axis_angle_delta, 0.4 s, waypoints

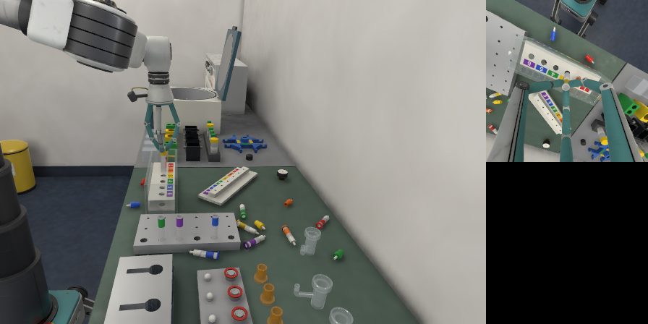R 444 137 159, 2 -1 -100, 0 100 -1, 9, tips 0 -13 198, 8 5 197, -11 4 198. Base. Camera 569 -812 541, 13 91 -40, 99 -11 8

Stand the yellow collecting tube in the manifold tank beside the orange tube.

position: 0.0 0.0 -3.3; gripper: 2.4; thumb: -0.1 2.3 -0.9; index: -2.5 -1.5 -1.3; middle: 3.1 -1.9 -1.7
